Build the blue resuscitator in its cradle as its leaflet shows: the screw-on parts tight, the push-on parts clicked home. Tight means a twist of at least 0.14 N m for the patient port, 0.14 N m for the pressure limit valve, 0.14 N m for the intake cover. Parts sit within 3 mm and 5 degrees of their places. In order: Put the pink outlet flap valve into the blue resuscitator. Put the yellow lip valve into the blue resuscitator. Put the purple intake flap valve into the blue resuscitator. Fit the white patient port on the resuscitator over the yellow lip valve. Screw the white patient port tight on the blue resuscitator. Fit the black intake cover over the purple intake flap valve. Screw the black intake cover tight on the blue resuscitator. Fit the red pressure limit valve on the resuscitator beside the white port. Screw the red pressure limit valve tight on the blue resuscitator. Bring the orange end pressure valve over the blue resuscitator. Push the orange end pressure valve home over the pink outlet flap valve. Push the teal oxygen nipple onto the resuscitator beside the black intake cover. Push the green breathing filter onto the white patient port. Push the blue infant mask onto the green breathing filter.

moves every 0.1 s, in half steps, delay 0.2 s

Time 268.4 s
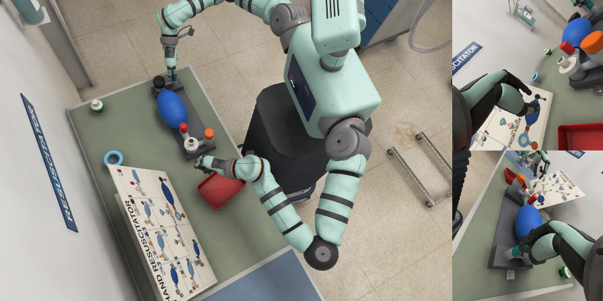C567 R473762438499600494497494400000t512534604i521547605m505542604e526726511 L503752338459591499587539469013t513478605i513443605m506463562e585721271

R503504499i498495498
R503508499i498494498
R502512501t502509497m500499500
R500516500
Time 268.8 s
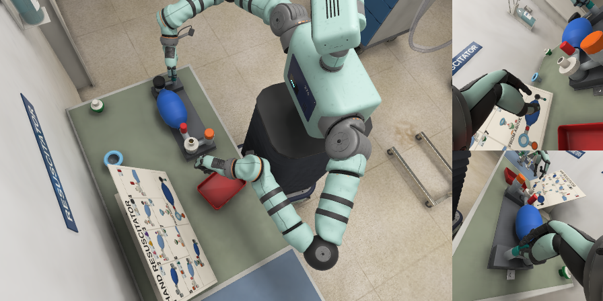C567 R474763437499600494497494400000t512534604i520548605m505541603e526726511 L503752338459591499587539469013t513478605i513443605m506463562e585721271

R500518500
R502520501
hold
R500522500
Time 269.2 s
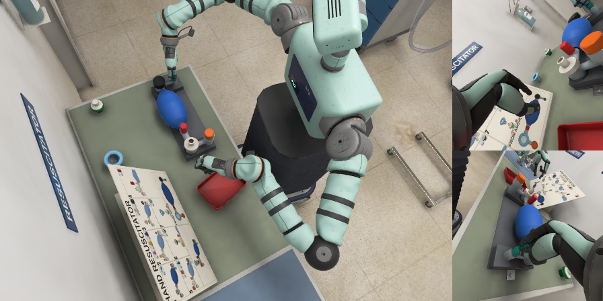C567 R474763437499600494497494400000t512534604i520547605m505540602e526726511 L503752338459591499587539469013t513478605i513443605m506463562e585721271

hold
hold
R502510501502502501500t501505498i499498499m500501500
R502500501502504501500t500501500i500501500m500501500
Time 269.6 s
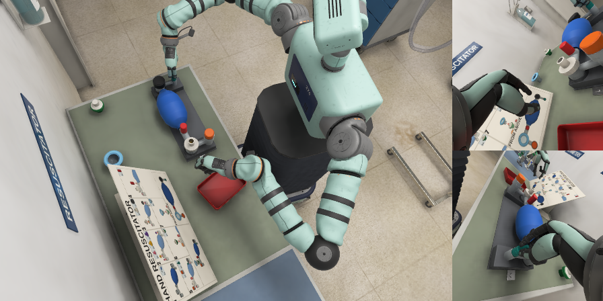C567 R474763437499600493496493400000t512533604i520547605m505539602e526727511 L504752338459591499587539469013t513478605i513443605m506463562e585721271

R500498500t500499500
R502496501t500498500i500501500m500502500
R504486499500500500500t500497500i500502500m500503500
R504474499t500497500i500503500m500504500
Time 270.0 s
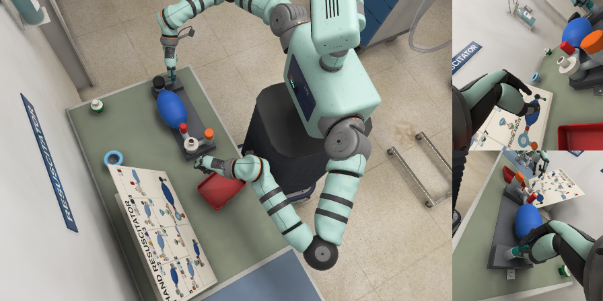C567 R473763437499600494495494400000t511532604i520548605m505540602e526726512 L503752338459591499587539469013t513478605i513443605m506463562e585721271

R502462501t501491500i500509500m500514502
R500458500t501487500i500514500m500519502
R494468500499506508500i500510500m501516502
R484482503500512519500m501510501
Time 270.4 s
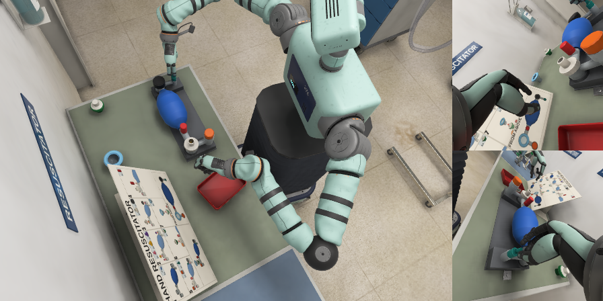C567 R473757437499600494495494400012t512527604i520554605m505548603e526723512 L503752338459591499587539469013t513478605i513443605m506463562e585721271

R473490505499520527500t500496500m501504501
R464492506496526530500m500502501
R454494509493534531500
R448496509490538528500
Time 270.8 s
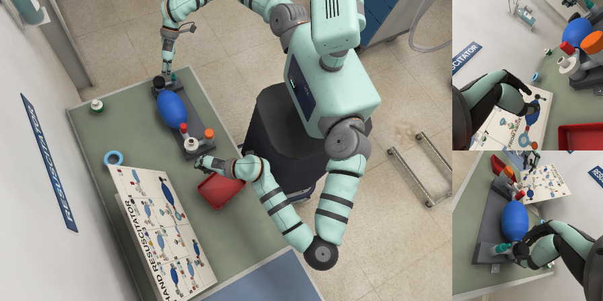C567 R468754438483598494484491402032t512517604i520562605m506561605e528721514 L503752338459591499587539469013t513478605i513443605m506463562e585721271

R443498510488542521500e507536492
R441500511486544514500
R441500511484546509500
R439500510483546507500
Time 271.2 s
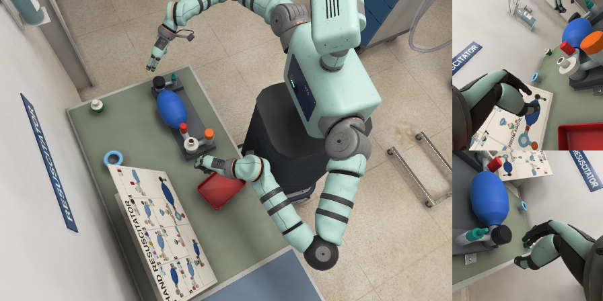C567 R453754441464593495455478413033t512516604i520562605m505562605e530728514 L503752338459591499587539469013t513478605i513443605m506463562e585721271

R436500511483546505500
R434502512482546502500
R433502514482544502500
R435504515484542503500
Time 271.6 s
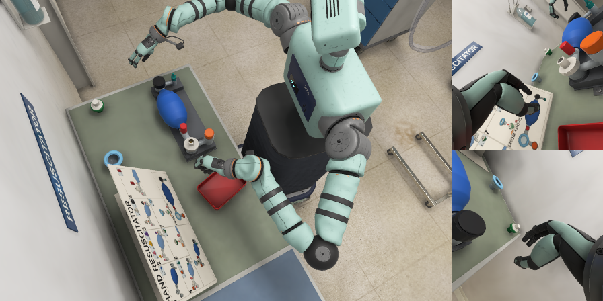C567 R441754443460591496433467434033t512516604i520562605m505562605e528734509 L503752338459591499587539469013t513478605i513443605m506463562e585721271

R437506516486538503500
R441508515488532504500
R450508514492524506500
R462508510494516504500
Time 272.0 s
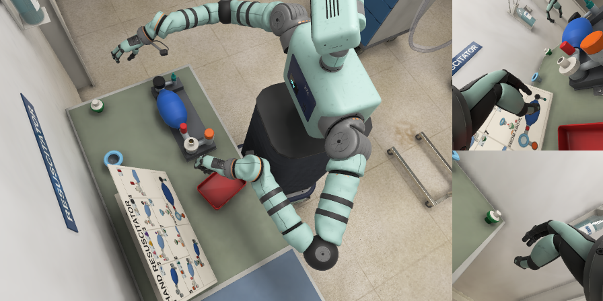C567 R426756447457590497418460460033t512516604i520562605m505562605e523742499 L503752338459591499587539469013t513478605i513443605m506463562e585721271

R479504505497508503500
R495500502499504502500
R502496501
hold
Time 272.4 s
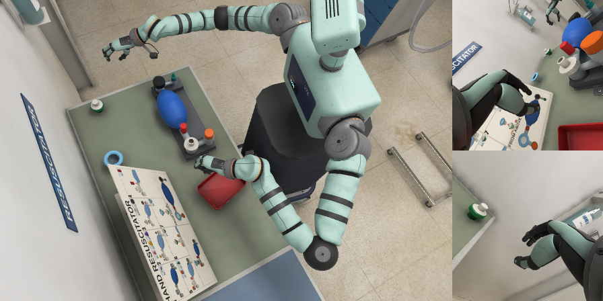C567 R419758448455589498415456470033t512516604i520562605m505562605e520744493 L503752338459591499587539469013t513478605i513443605m506463562e585721271

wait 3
B501500505
B505501519
B509502537
B512502549
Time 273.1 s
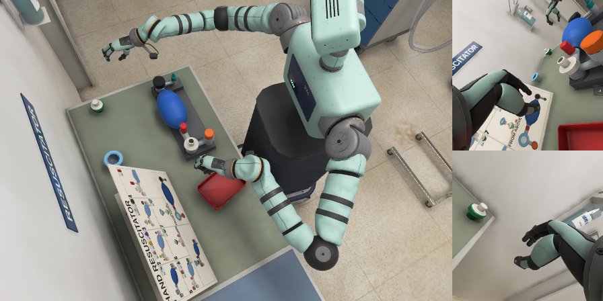C567 R418757447455589498415456470033t512516604i520562605m505562605e520745492 L503752338459591498587539470013t513478605i513443605m506463562e585721271

B512502552
B511502544
B507501528
hold
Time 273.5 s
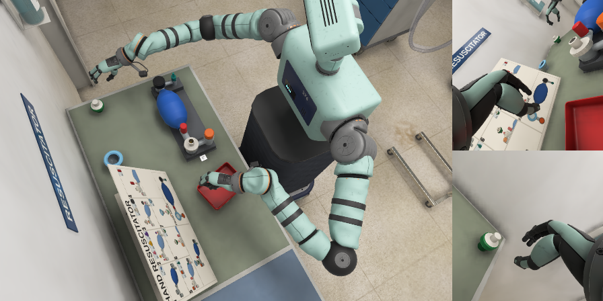C567 R409758420456589492420456459033t512516604i520562605m505562605e504745478 L508752322460591493590539482013t513478605i513443605m506463562e599721267

hold
hold
hold
hold
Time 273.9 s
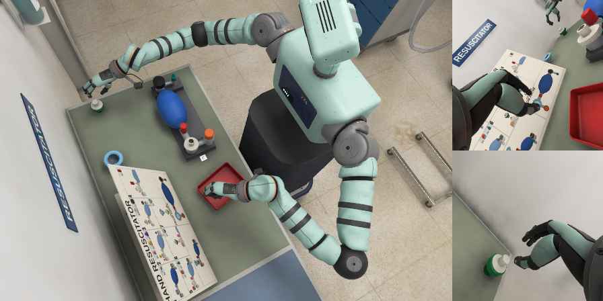C567 R408757409456589490422456455033t512516604i520562605m505562605e499745472 L511752317460591491591539486013t513478605i513443605m506463562e604721266

hold
hold
hold
R494508500502500488500
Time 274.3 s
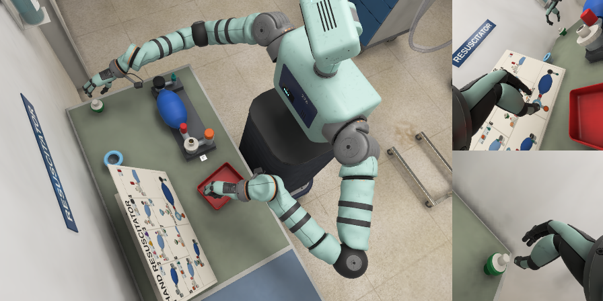C567 R408758409456589490422456455033t512516604i520562605m505562605e499745472 L511752317460591491591539486013t513478605i513443605m506463562e604721266

R486520497506500472500
R482524496508500465500
R480522495510500461500
R485522495509502463500
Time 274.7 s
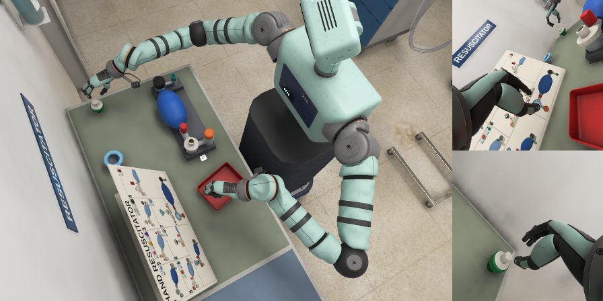C567 R406760409465593492418465455033t512516604i520562605m505562605e496742470 L511752317460591491591539486013t513478605i513443605m506463562e604721266

R491520497508502467500
R496522499507500475500
R500528500504500484500
R502528501501500492500
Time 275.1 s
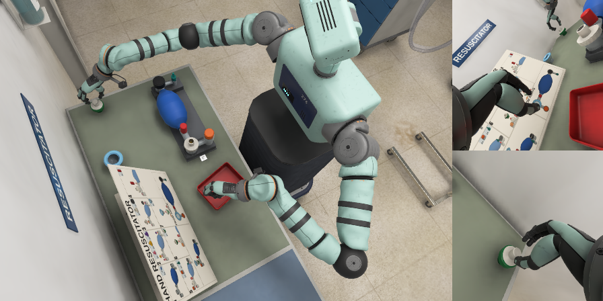C567 R403766408492600498412492454033t512516604i520562605m505562605e489734459 L511752317460591491591539486013t513478605i513443605m506463562e604721266

R502522501501500498500
R502512501
hold
hold
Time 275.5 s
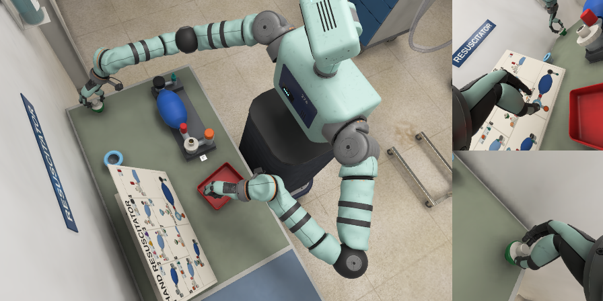C567 R403773408500600500411500454033t512516604i520562605m505562605e488734455 L511752317460591491591539486013t513478605i513443605m506463562e604721266

R504496501
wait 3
R502496501500502500500t500505500i500496500m500495500
R501496503500504500500
Rm500495500
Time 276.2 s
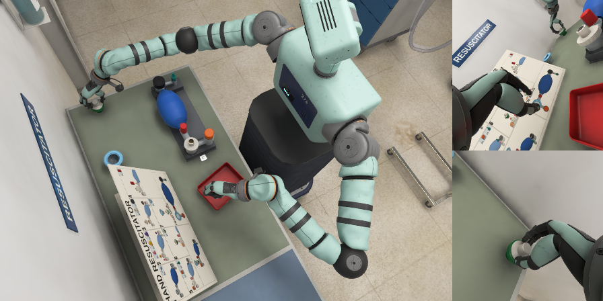C567 R403774408500600500411500454033t512516604i520562605m505562605e488734455 L511752317460591491591539486013t513478605i513443605m506463562e604721266

Rt500504500i500496500m500495500
Rt500503500i500496500m500495500
Rt500503500m500495500
Rt500504500i500496500m500495500
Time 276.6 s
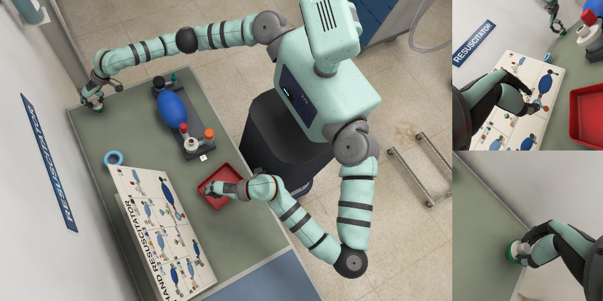C567 R403774409500600500411500455022t512522604i520557605m505556605e488734455 L511752317460591491591539486013t513478605i513443605m506463562e604721266

R504494501t500499500i500496500m500495500
R504482501i500496500
R504468499499500502500t500501500i500499500m500498499
R518464492499494510500t501510498i499498499m500497498
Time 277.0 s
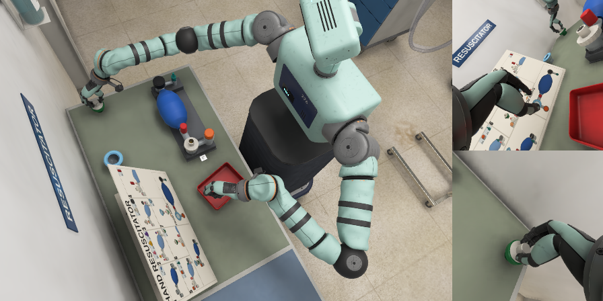C567 R403773409500600500411500455018t512523605i520553605m505552606e488734455 L511752317460591491591539486013t513478605i513443605m506463562e604721266

R537468486495488520500t502518495i499495498m500494497
R561466477494480530500t502522493i498492497m500491496
R584462466494472534500t502519494
R597462460494464534500i498491497
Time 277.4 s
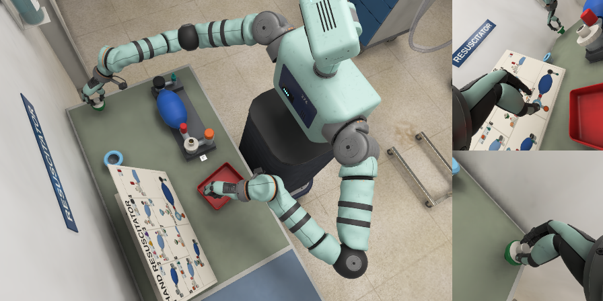C567 R408766406489599498414490450015t513524604i520552605m505551606e492738465 L511752317460591491591539486013t513478605i513443605m506463562e604721266

R605462455496456528500
R607464451501452522500
R607464451505450515500
R607466451507450509500
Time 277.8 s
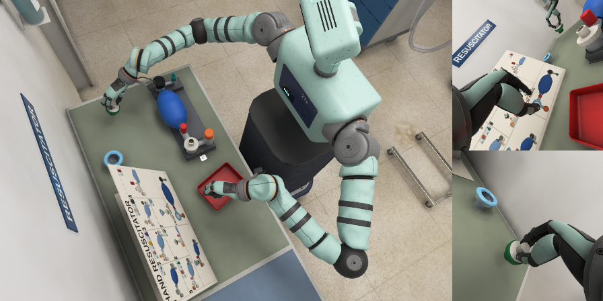C567 R426759398469595490433471432015t513524604i520552605m506551605e499742474 L511752317460591491591539486013t513478605i513443605m506463562e604721266

R607466451511448506500
R607466451512448502500
R607466451512450496500
R605468450514452490500e468470471
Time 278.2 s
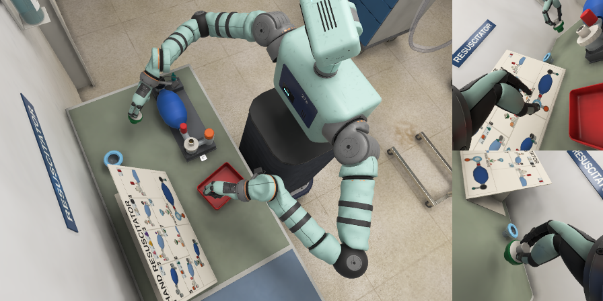C567 R451751386466592482470472409015t513524604i520552605m506551605e498737480 L511752317460591491591539486013t513478605i513443605m506463562e604721266

R603468450517452487500e461468454
R598470452519458481500
R590474456521464478500
R578478460521472476500
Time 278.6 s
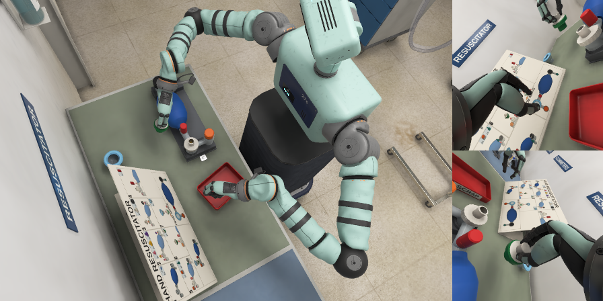C567 R472745377477596483499482402015t513524604i520552605m506551605e493732474 L511752317460591491591539486013t513478605i513443605m506463562e604721266

R565484466520480480500
R547494476516486485500
R531502485510490489500
R517502493505496493500
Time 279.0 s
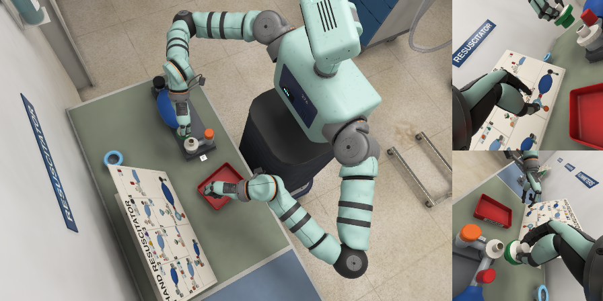C567 R489742368495600495518496402015t513524604i520552605m506551605e485723461 L511752317460591491591539486013t513478605i513443605m506463562e604721266

hold
R502496501
hold
hold
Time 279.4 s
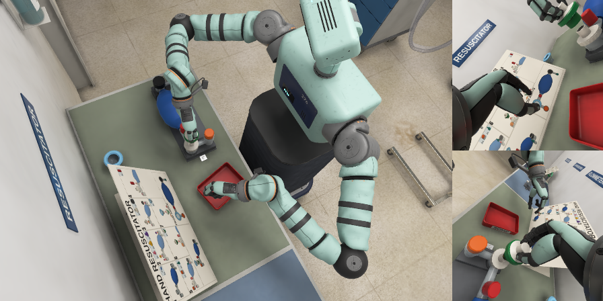C567 R493743366500600500522500402015t513524604i520552605m506551605e484722457 L511752317460591491591539486013t513478605i513443605m506463562e604721266

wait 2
R501504503497500501500t501518494i499492497m499491496
R501512504496500501500
R502516505494498500500
R502516505493500502500
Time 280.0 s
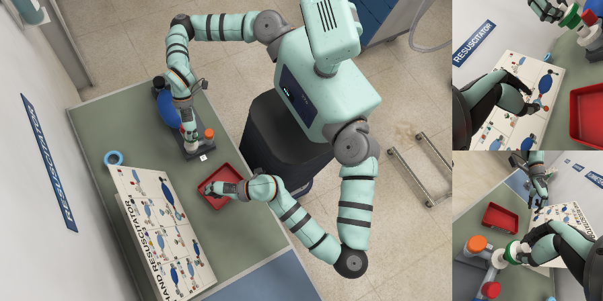C567 R493744366500600499522499402014t513524604i520552605m506551605e484723457 L511752317460591491591539486013t513478605i513443605m506463562e604721266

R501514503
R502512501
R502510501
R502510501
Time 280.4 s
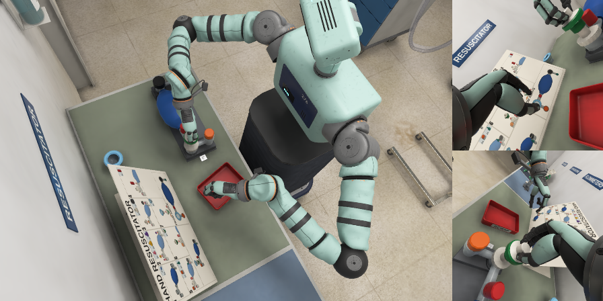C567 R493747367499600496522496402014t512525604i521552605m506551605e486727460 L511752317460591491591539486013t513478605i513443605m506463562e604721266

R502510501
R501510503
R501508503e507518498
R502508501e505516498
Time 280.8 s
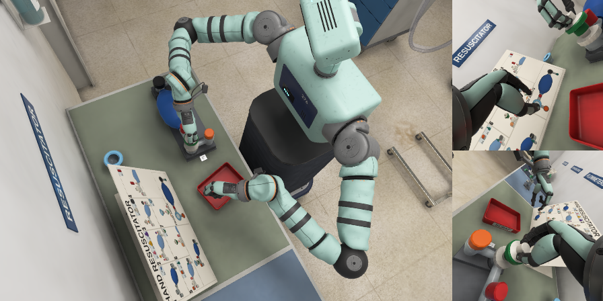C567 R493750366499600496522496402014t512525604i521552605m506551605e487729460 L511752317460591491591539486013t513478605i513443605m506463562e604721266

R502504501
hold
hold
R501504503
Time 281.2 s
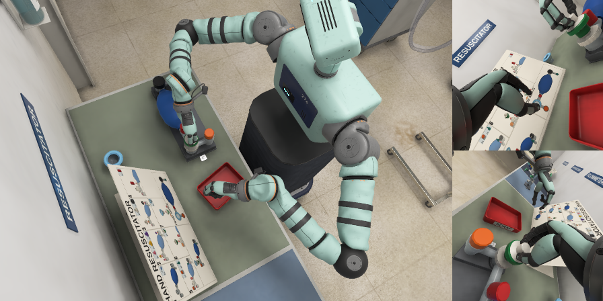C567 R493752366499600496522496402014t512524604i521552605m506551605e488731460 L511752317460591491591539486013t513478605i513443605m506463562e604721266

R501510503
R501514503
R501518503
R500520500
R500522500
R499522502
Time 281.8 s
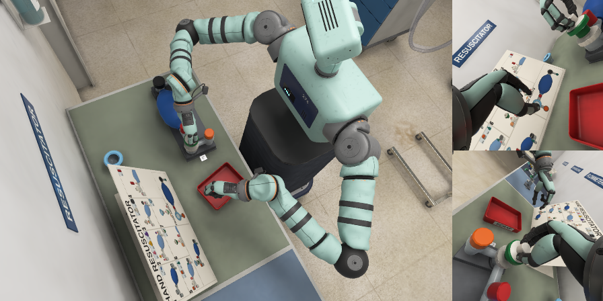C567 R493752367499600495522496402014t512524604i520551604m506551604e488731460 L512752317460591491591539486013t513478605i513443605m506463562e604721266

hold
R500524500
hold
hold
R499512502t501510498i499496499m500495499
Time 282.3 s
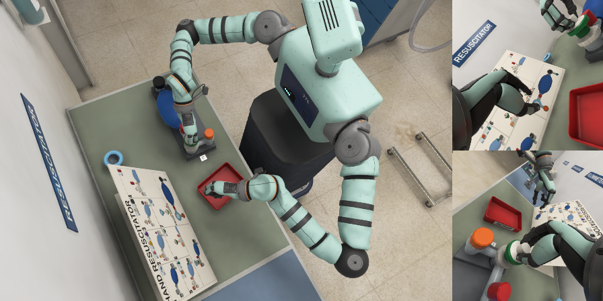C567 R493752366499600496522496402014t512524604i520551604m506551604e488731460 L512752317460591491591539486013t513478605i513443605m506463562e604721266

R499500502499502497500t500499500i500499500m500499500
Ri500501500m500501500
R501498503t500499500i500502500m500502500
R503488503t500499500i500503500m500503500
R503476503t500498500i500503500m500503500
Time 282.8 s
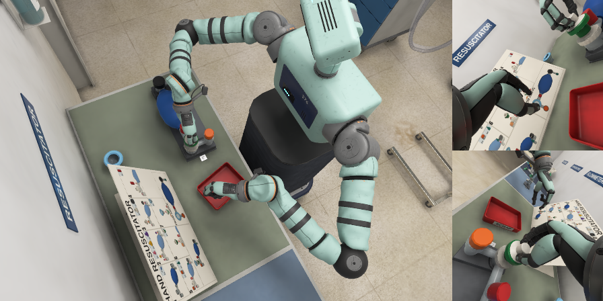C567 R493752366500600495521496402017t512522604i521552605m506551605e488731460 L511752317460591491591539486013t513478605i513443605m506463562e604721266

R503464503t500492500i500509500m500511500
R500462500499502502500t500487500i500514500m500515500
R490472499493506508500t500483500i500518500m500519500
R475486498485510514500t500481500i499520500m500519500
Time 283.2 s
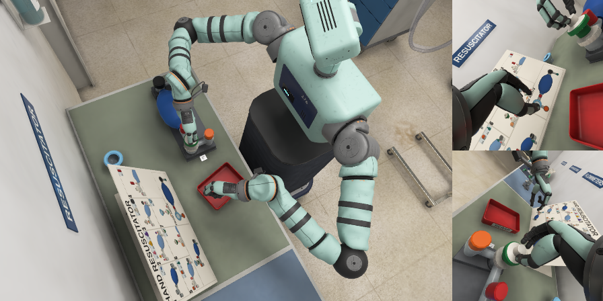C567 R493748367500600495521495402024t512520604i521556605m506556605e486728460 L511752317460591491591539486013t513478605i513443605m506463562e604721266

R458498498478516520500t500484500i499517500m500516500
R443504494472524524500e527552520
R431508492470532523500i500505500e532562511
R419510488472540518500e532560501
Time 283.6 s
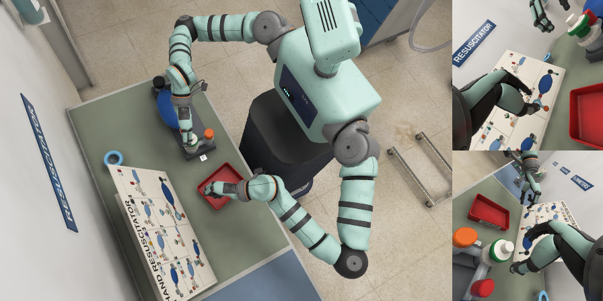C567 R487745365489598486514487402066t512500605i520579605m506578605e488729463 L511752317460591491591539486013t513478605i513443605m506463562e604721266

R410512485476544508500e524552485
R404512483480548501500e517544470
R400512481482550496500e512536455
R399510479484550492500m500501500
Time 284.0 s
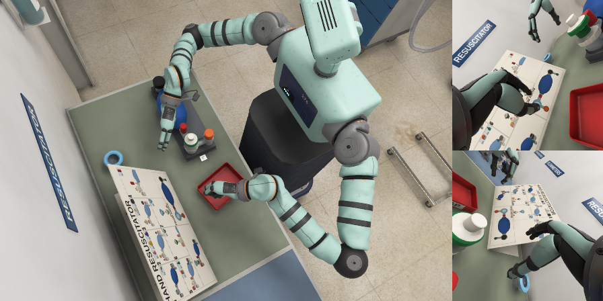C567 R469747362472592472489468406076t512495604i520584605m506583605e494741463 L511752317460591491591539486013t513478605i513443605m506463562e604721266

R402510478486548491500
R404510478487544493500
R414510480489536496500
R426508480491528497500
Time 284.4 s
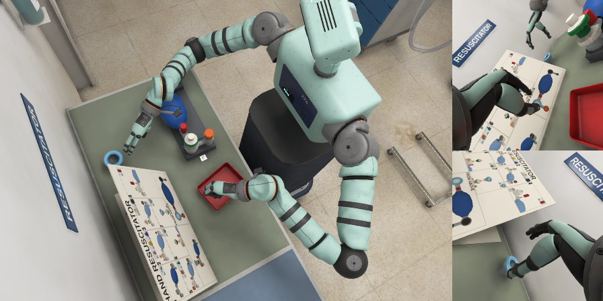C567 R446750358468591473455460420076t512495604i520584605m506583605e495747452 L511752317460591491591539486013t513478605i513443605m506463562e604721266

R440506483492520499500
R455506488493514502500
R477504494495508502500
R494498498
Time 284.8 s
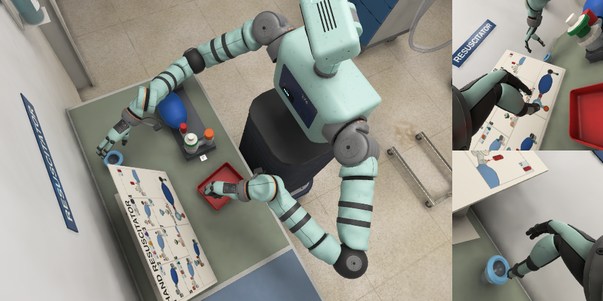C567 R429752353465590474438457435077t512495604i520584605m506584605e494746441 L511752317460591491591539486013t513478605i513443605m506463562e604721266

hold
hold
hold
hold
hold
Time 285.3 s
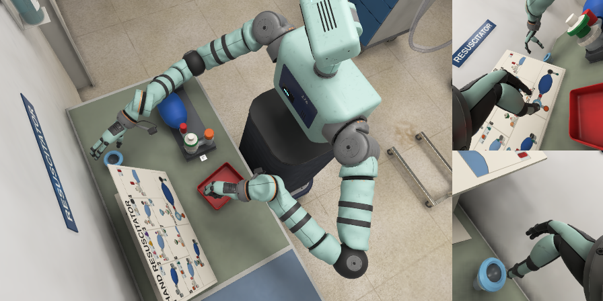C567 R426753352463589473436455438077t512495604i520584605m506584605e494746439 L511752317460591491591539486013t513478605i513443605m506463562e604721266

R494514492508500490500
R490530486516502478500
R496538494521502471500
R501538504522500468500
R502536511522500469500
